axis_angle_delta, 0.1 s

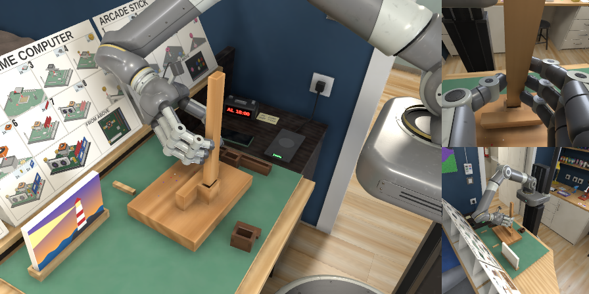R 451 205 190, -91 13 -40, 14 99 0, 24, tips 0 -23 175, 30 23 178, 0 24 178, -30 19 177. Base. Camera 128 803 709, 35 -71 -61, -87 -49 8

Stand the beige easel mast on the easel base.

position: 0.0 0.0 -0.6; rotation: -0.06 -0.95 -0.32 0.9; gripper: 0.9; thumb: 0.0 2.2 -0.9; index: 0.0 -1.5 -0.5; middle: 0.0 -1.7 -0.6; ring: 0.0 -0.6 -0.2
